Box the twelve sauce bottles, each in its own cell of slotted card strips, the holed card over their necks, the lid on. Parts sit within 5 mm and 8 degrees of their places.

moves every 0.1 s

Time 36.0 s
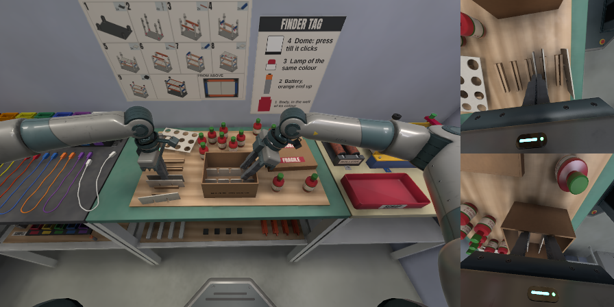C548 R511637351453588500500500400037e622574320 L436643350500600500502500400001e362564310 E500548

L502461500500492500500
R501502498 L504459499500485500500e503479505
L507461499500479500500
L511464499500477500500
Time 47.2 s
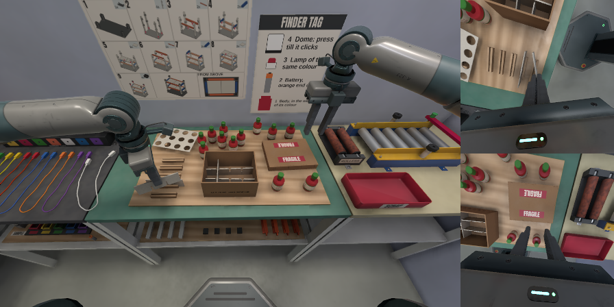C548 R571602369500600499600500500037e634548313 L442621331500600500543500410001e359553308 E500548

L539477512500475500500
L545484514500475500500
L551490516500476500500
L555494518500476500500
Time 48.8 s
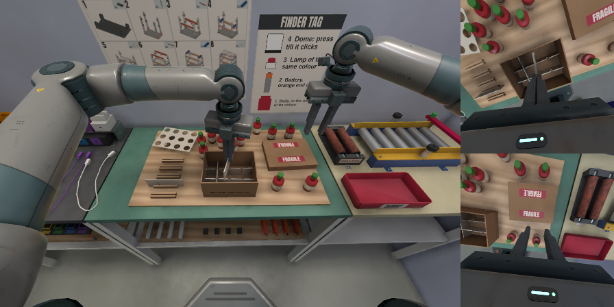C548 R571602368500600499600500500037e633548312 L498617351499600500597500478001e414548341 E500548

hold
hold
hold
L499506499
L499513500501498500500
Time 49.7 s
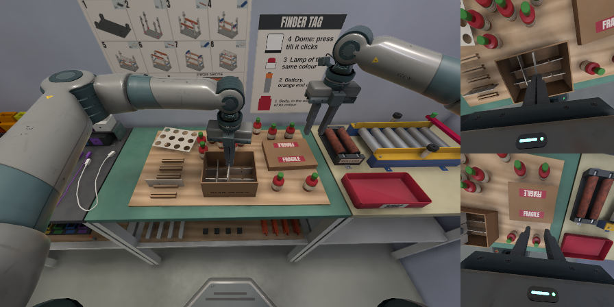C548 R571602369500600499600500500037e633548312 L498625351500600500600500492001e414552341 E500548

L499525499500488499500
L499524499
L499524499500497500500
L499524499
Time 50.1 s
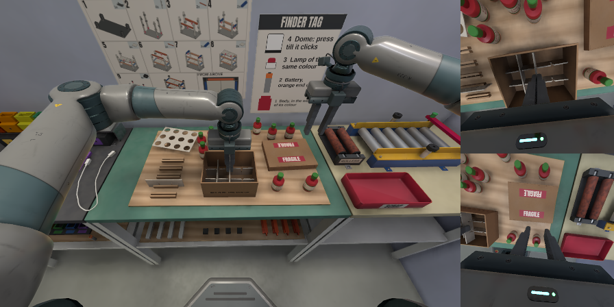C548 R571602368500600499600500500037e633548312 L498633351500600500600500500001e414558341 E500548

L499525499
L499526499
L499526498
L499522498
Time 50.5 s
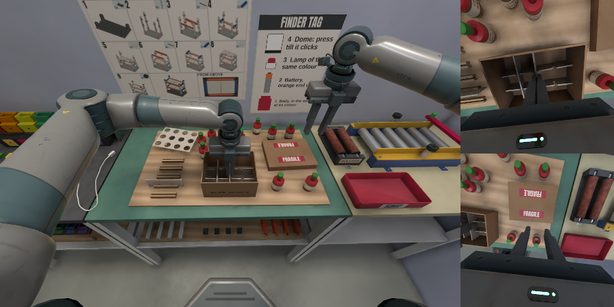C548 R571602369500600500600500500037e633548313 L498640351500600500600500500001e415563341 E500548

L499516498
hold
hold
hold
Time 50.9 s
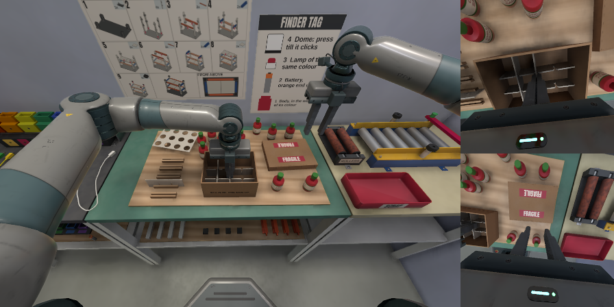C548 R571602369500600500600500500037e633548313 L498642351500600500600500500001e415565341 E500548

R499499499
hold
L499504498500500500511
hold
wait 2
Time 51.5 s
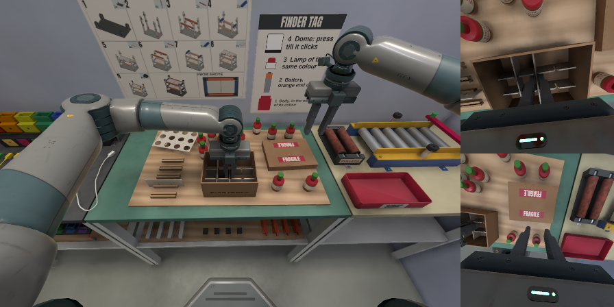C548 R571602368500600499600500500037e633548312 L498643351500600500600500500012e415565340 E500548

L499497499
L499494499
L499489499
L499479499500501500500e501485502
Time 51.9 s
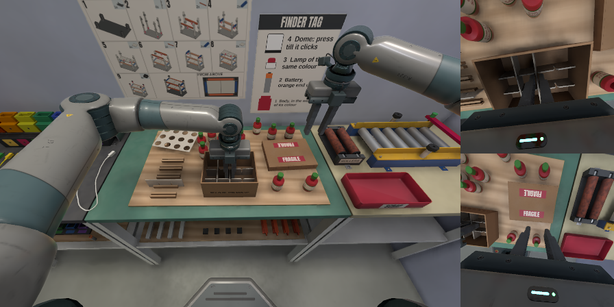C548 R571602368500600499600500500037e633548312 L498642351500600500600500500012e415565340 E500548

L498470499500502500500
L495464499500509500500
L491463498500516500500
L484466498500522500500
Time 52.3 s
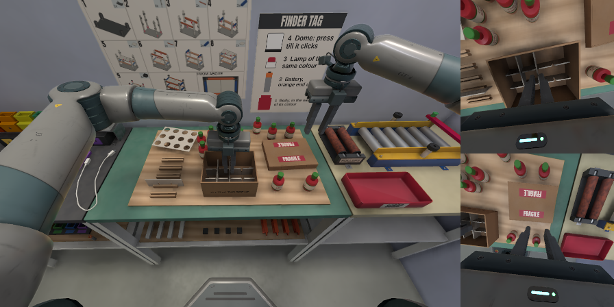C548 R571602368500600499600500500037e633547312 L497632351500600500600500493012e413557341 E500548

L478472497500525500500
L471478496500526500500
L465483495500526500500
L461487495500526500500
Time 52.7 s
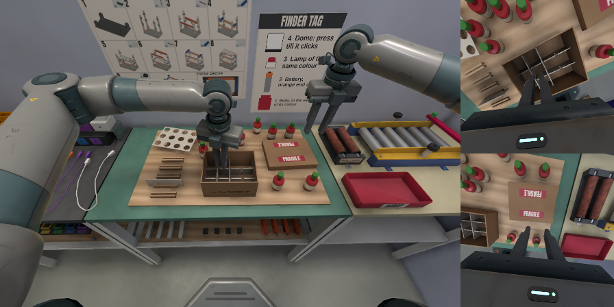C548 R571602368500600499600500500037e633547312 L489624350500600500594500466012e405552338 E500548

L457491494500526500500
L454495494500526500500e460496483
L452497494500526500500e458495480
L451498494500526500500e457498478
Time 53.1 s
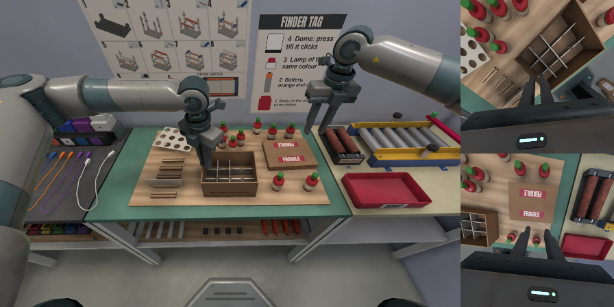C548 R571602368500600500600500500037e634548312 L476622349500600500580500441012e392551333 E500548

L450499493500526500500e458501476
L450499494500526501500e456502474
L450500494500526501500e457500472
L450501493500526501500
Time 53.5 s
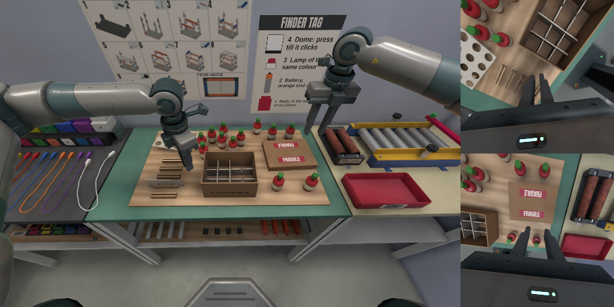C548 R571603368500600499600500500037e634548312 L460623347500600501560500420012e378551325 E500548

L452502493500526500500
L455504494500526500500
L459508495500525500500
L465514495500525501500
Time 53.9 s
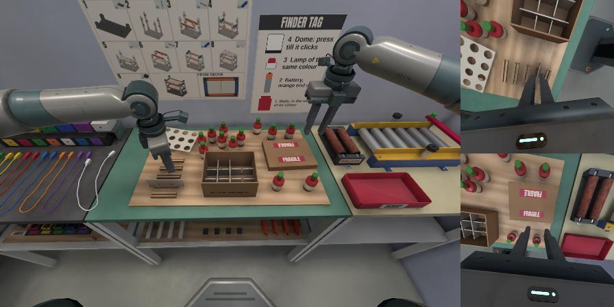C548 R571602369500600499600500500037e634548313 L446624346501600501535500406012e366552315 E500548

L471519496500525501500
L478522497500523501500
L485522498500520500500
L491520498500516500500
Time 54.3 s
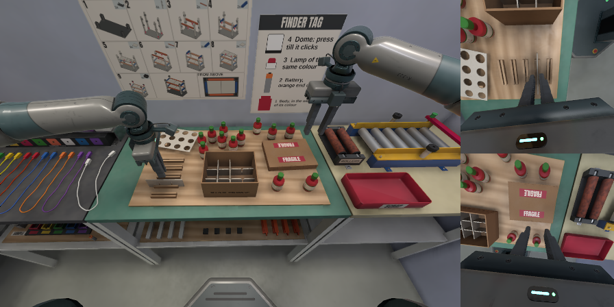C548 R571602369500600499600500500037e634548313 L438630345500600500510500401012e361555310 E500548

L495515498500511500500
hold
L500504499
hold
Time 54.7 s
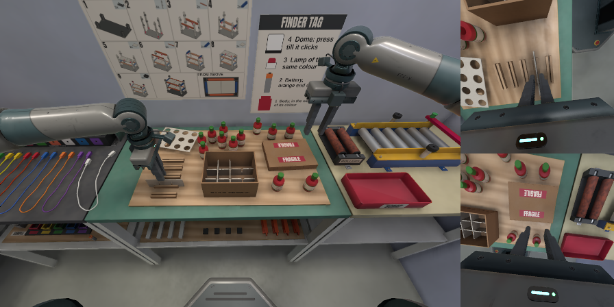C548 R571602369500600499600500500037e634548313 L437634344500600500501500400012e360557309 E500548

hold
hold
L500504499
L501509499
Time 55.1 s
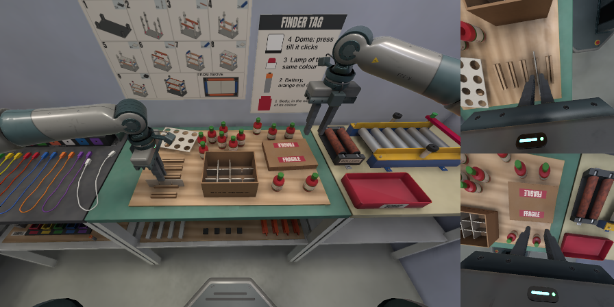C548 R571602369500600499600500500037e634548313 L437635345500600500501500400012e360558309 E500548

L501516499
L501520499
L500519499e502506502
L500516499e502504502
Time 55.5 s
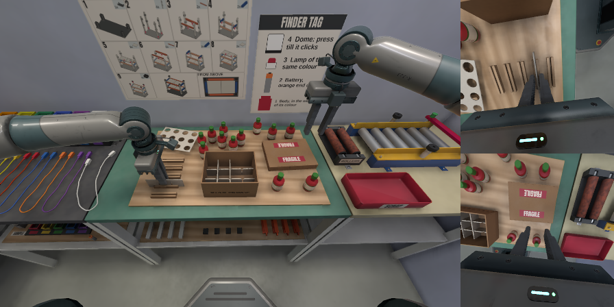C548 R571602369500600499600500500037e634548313 L437641344500600500501500400012e361560310 E500548

L500509499e502502502
Le501502501
hold
hold
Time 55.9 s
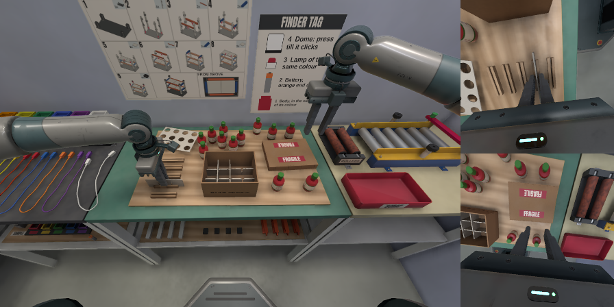C548 R571602369500600499600500500037e634548313 L437643344500600500501500400012e361561310 E500548

hold
hold
L500499499500500500488
hold
hold
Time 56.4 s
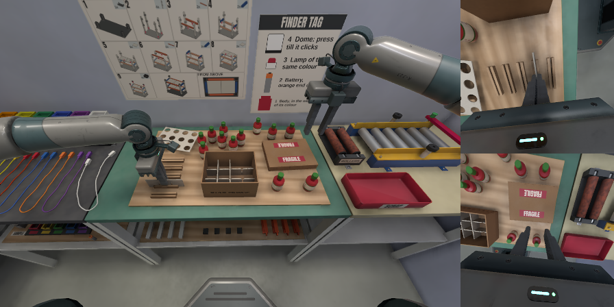C548 R571602369500600499600500500037e634548313 L437643344500600500501500400001e361561310 E500548

hold
L500491499
L500477499
L501464500500496500500
L504455499500489500500
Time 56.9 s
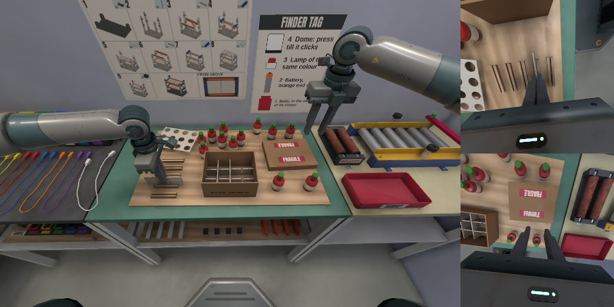C548 R571602369500600499600500500037e634548312 L437638344500600500502500400001e360558309 E500548

L508453500500482500500
L514455500500478500500
L521460501500476500500
L528467501500475500500
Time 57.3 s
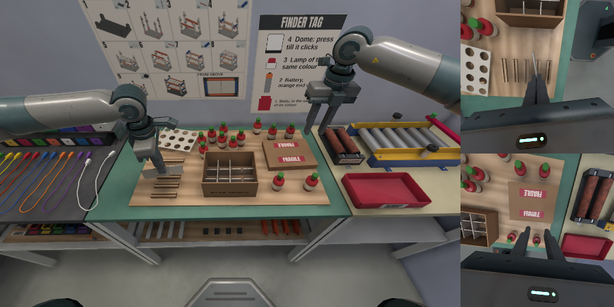C548 R571602369500600499600500500037e634548313 L441624345501600500523500403001e362552312 E500548

L535473502500475501500
L542480502500475500500e535488530
L548486503500476500500e542488533
L553492504500476500500
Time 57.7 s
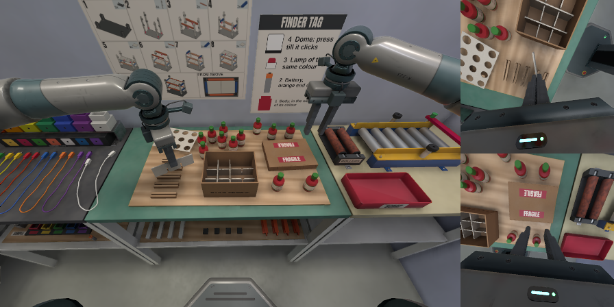C548 R571602369500600499600500500037e634548313 L453617346500600500548500412001e372548320 E500548

L556496504500476500500
L559498504500475500500
L560499504500475499500
L560499504500475499500
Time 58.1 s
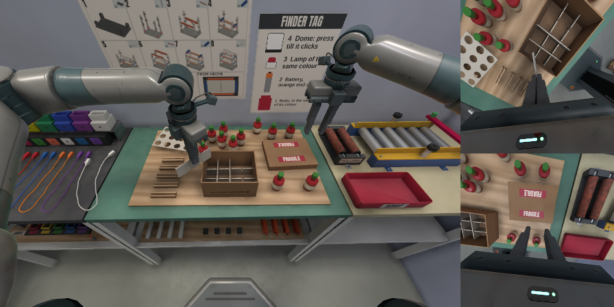C548 R571602368500600499600500500037e634547312 L471615348499600500570500429001e388546331 E500548

L560499504500475499500
L560499504500475499500
L560499504500476500500e559497520
L559499504501476500500
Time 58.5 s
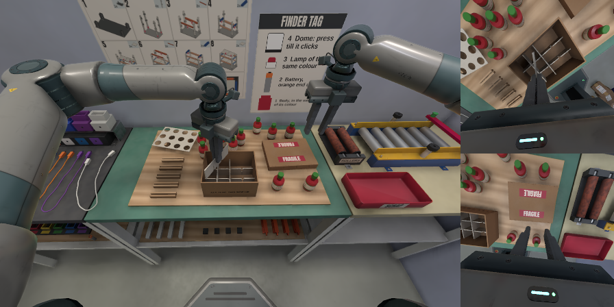C548 R571602368500600499600500500037e633547312 L490615349500600499587500450001e406546339 E500548

L555500503501477500500
L548501502501480499500
L537501502500484499500
L524502502500488499500
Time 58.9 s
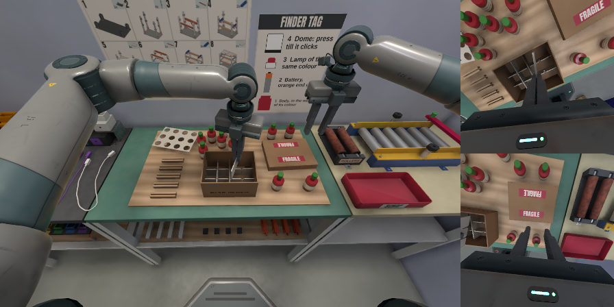C548 R571602368500600499600500500037e633548312 L506616350499600500596501471001e422545342 E500548

L514501501
hold
L502500499501498499500
hold
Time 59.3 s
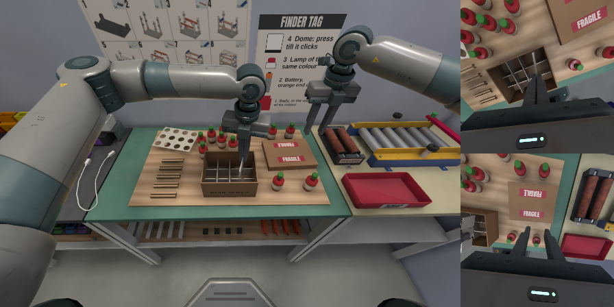C548 R571602368500600499600500500037e633548312 L510616351500600500597500477001e425546343 E500548

hold
L499499499
hold
L499502499
L499509499
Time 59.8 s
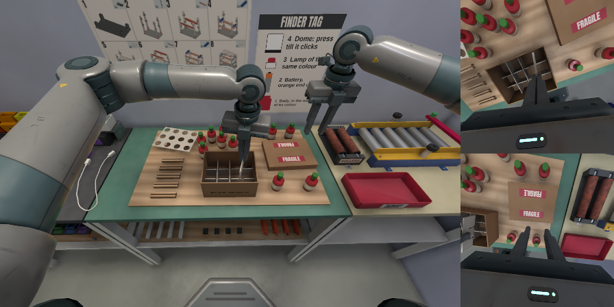C548 R571602368500600499600500500037e633548312 L510617351500600500598500478001e425546343 E500548

L498516499500496500500
L498520499500489500500
L499522499500484500500
L500523499500482500500
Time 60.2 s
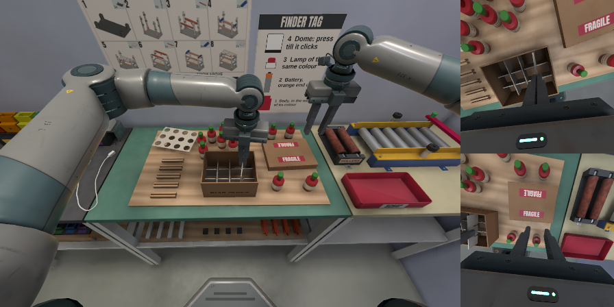C548 R571602368500600499600500500037e633548312 L510623351500600500599500489001e425550343 E500548

L500524499500485500500
L499524499e502512500
L499525499e502513500
L499524499500498500500
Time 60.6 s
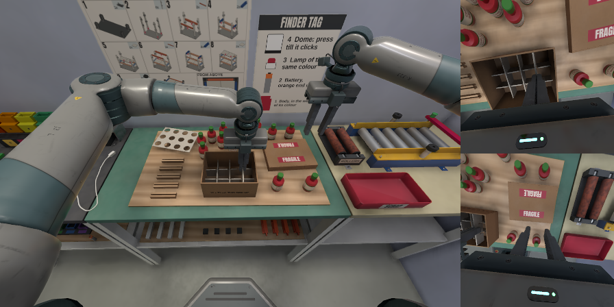C548 R571603368500600500600500500037e633548312 L510632351500600500600500500001e426554343 E500548

L499525498
L499525499
L499527499
L499525498
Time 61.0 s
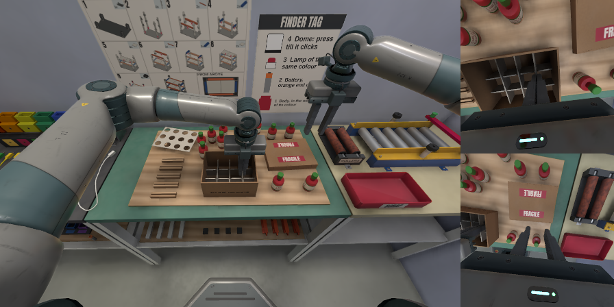C548 R571602369500600500600500500037e633548313 L510639351500600500600500500001e426559343 E500548

L499520498
hold
hold
hold
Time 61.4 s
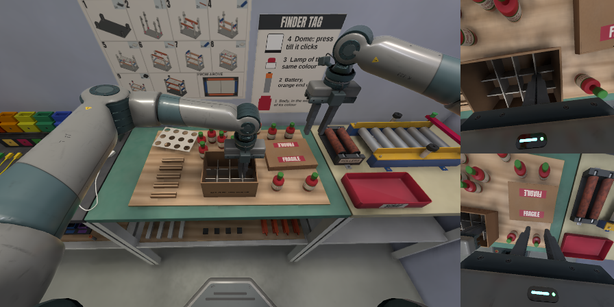C548 R571602369500600500600500500037e633548313 L510642351500600501600500500001e427561343 E500548

hold
L499504498499500500511
hold
hold
hold
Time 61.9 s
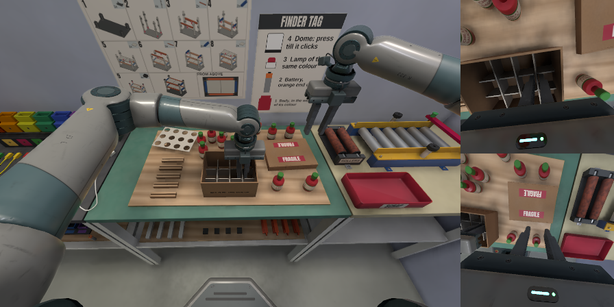C548 R571602368500600499600500500037e633548312 L510643351500600500600500500012e427562342 E500548

L499496499
L499490499
L499481499
L499464499
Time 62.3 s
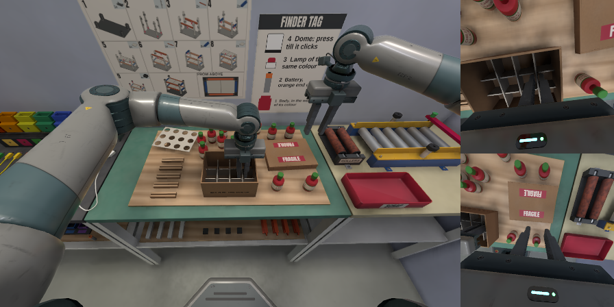C548 R571602368500600499600500500037e633548312 L510641351500600500600500500012e426561343 E500548

L497449501
Re498500502 L486445511e487466499
L472451522
L459465534
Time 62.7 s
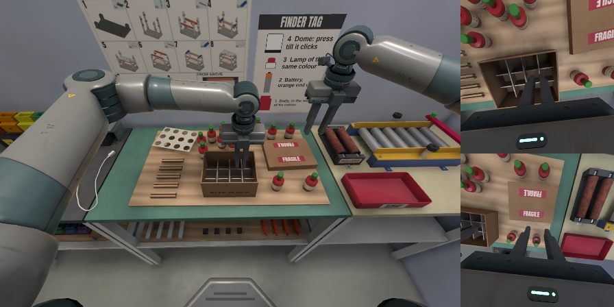C548 R571602368500600499600500500037e633548313 L507626354500600500600500500012e423551343 E500548

L450479541
L446489545
L445495547
L445497547
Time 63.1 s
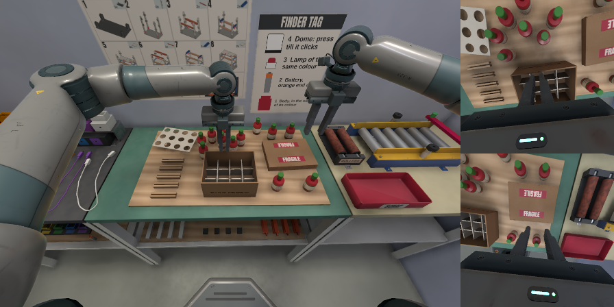C548 R571602368500600499600500500037e634548312 L491621368500600499600500500012e411549340 E500548

L446499546e474499492
L451500541
L457501535
L468502526
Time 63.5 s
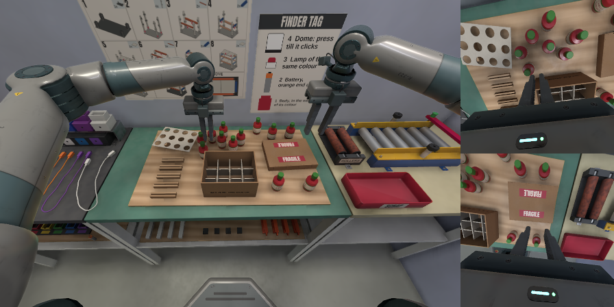C548 R571602368500600499600500500037e634547312 L476620381500600499600500500012e403548338 E500548

L478502517
L487502509
hold
hold
